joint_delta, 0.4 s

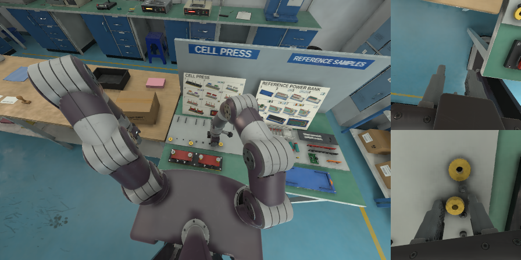R joints -22 42 37 82 0 19 -75, 421 -40 844, 0 0 -100, -99 -14 0, 40. L joints 43 20 16 125 0 19 -44, 281 393 992, 0 0 -100, -3 -100 0, 35. Torso joints 777. Base. Camera 10 13 1639, 52 9 -85, 16 -99 0

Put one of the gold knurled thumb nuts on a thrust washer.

R500499500500497499503481 B500500500
